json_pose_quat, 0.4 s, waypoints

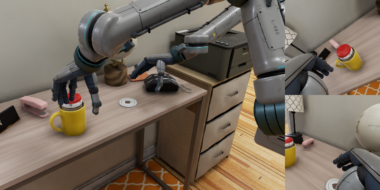R 526 123 120, 7 54 -84, 98 12 15, 93, tips 15 -10 122, 21 103 119, 4 105 123, -13 105 119, -28 102 98. L 471 429 178, -4 0 -100, -100 -9 4, 81, tips 15 0 122, 21 -95 122, 4 -96 123, -12 -96 120, -28 -95 102. Camera 6 740 498, 57 -67 -47, -75 -66 4
{"right": {"position": [0.526, 0.123, 0.120], "rotation": [0.157, -0.620, -0.731, -0.238], "gripper": 0.093, "thumb": [0.015, -0.010, 0.122], "index": [0.021, 0.103, 0.119], "middle": [0.004, 0.105, 0.123], "ring": [-0.013, 0.105, 0.119], "little": [-0.028, 0.102, 0.098]}, "left": {"position": [0.471, 0.429, 0.178], "rotation": [0.013, 0.738, -0.675, -0.015], "gripper": 0.081, "thumb": [0.015, 0.000, 0.122], "index": [0.021, -0.095, 0.122], "middle": [0.004, -0.096, 0.123], "ring": [-0.012, -0.096, 0.120], "little": [-0.028, -0.095, 0.102]}}

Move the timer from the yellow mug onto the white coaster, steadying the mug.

{"right": {"position": [0.562, 0.206, 0.116], "rotation": [0.292, -0.620, -0.626, -0.374]}, "left": {"position": [0.544, 0.398, 0.200], "rotation": [0.010, 0.654, -0.757, -0.009], "gripper": 0.080, "index": [0.021, -0.094, 0.122], "little": [-0.028, -0.096, 0.102]}}
